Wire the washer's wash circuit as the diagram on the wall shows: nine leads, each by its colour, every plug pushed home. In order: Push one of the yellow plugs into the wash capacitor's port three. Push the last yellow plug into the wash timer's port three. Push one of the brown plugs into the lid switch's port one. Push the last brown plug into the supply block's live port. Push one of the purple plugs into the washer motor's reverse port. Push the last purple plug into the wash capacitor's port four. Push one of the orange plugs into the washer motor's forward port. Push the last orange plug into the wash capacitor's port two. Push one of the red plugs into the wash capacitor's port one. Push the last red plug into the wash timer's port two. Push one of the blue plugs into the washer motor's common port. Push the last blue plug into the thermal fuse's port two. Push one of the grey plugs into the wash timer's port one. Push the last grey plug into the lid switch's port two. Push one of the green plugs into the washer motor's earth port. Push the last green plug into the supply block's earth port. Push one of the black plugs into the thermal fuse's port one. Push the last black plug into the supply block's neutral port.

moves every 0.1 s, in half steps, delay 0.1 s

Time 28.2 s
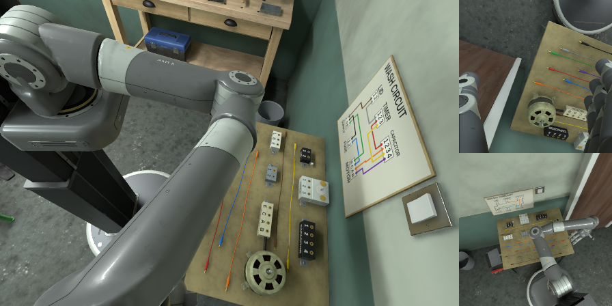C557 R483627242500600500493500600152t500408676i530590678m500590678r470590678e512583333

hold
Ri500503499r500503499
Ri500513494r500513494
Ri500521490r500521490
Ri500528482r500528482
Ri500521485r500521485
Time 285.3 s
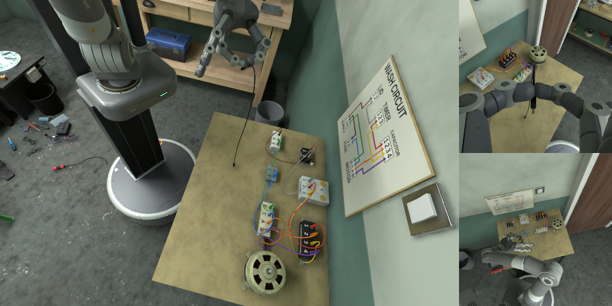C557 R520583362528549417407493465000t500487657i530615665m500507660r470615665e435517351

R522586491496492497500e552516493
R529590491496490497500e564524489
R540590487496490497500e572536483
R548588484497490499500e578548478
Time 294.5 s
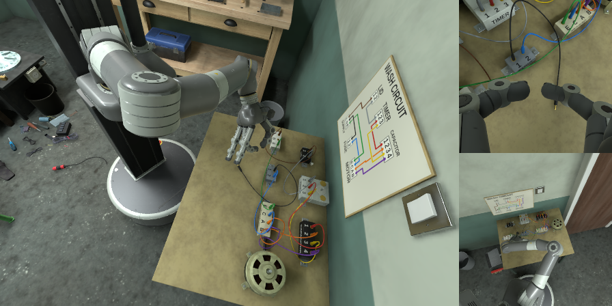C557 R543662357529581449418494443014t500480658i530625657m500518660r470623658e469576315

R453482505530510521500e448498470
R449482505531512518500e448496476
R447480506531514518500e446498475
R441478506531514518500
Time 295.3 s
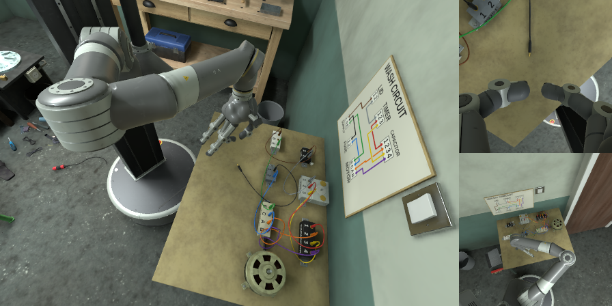C557 R523655360505598481412495454014t500480658i530625657m500518660r470625657e448574307

hold
hold
hold
R512538483499500503500e509536491
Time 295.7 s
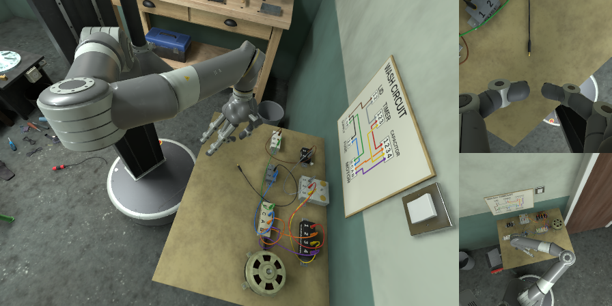C557 R523655360504598481412495454014t500480658i530625657m500518660r470625657e448574307

R521574465500500504500e516566488
R526586461500500504500e514568489
R524584462499500503500e511568490
R523582464499500503500e513570494
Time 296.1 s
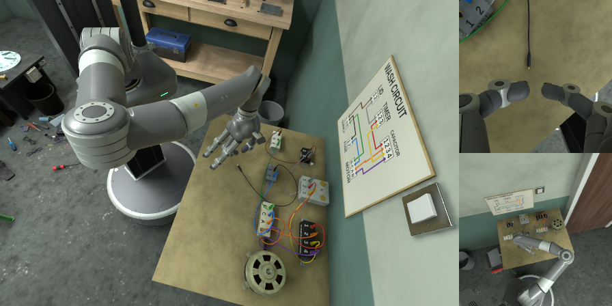C557 R528670353501598481412492454014t500480658i530625657m500518660r470625657e451585305

R521580465499500503500e509566496
R516568474498498501500e509556500
R510554484e504542500
R505542493e502532499
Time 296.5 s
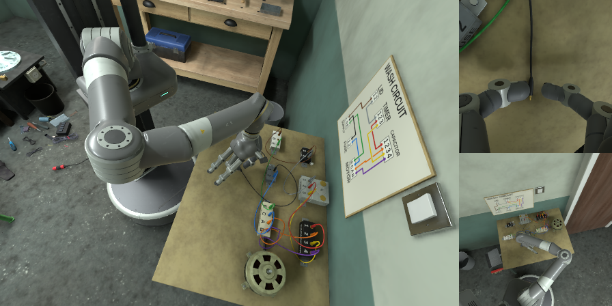C557 R532686346498598480412489453014t500480658i530625657m500518660r470625657e453599304

R501532497
R498518501
hold
hold
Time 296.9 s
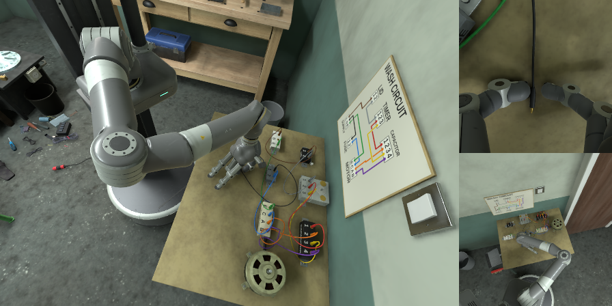C557 R532692345499598480412490453013t500481657i530625657m500518660r470625657e454604304

Rt500503501m500496500
Rt500504501m500495500
Rm500495500
Rt500504501m500495500
Rm500495500
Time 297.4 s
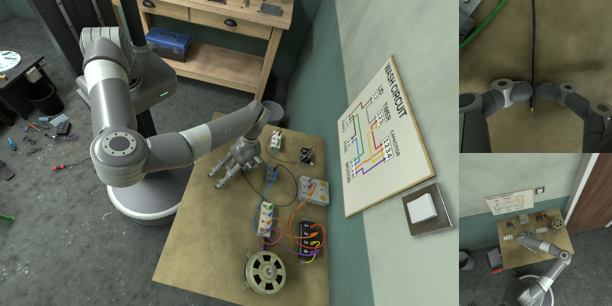C557 R532692346500598480412490453004t500485657i530625657m500513660r470625657e453604304

Rt500503501m500495500
Rt500503500m500495500
Rt500504500m500497500
Rt500501499m500497498r500499501
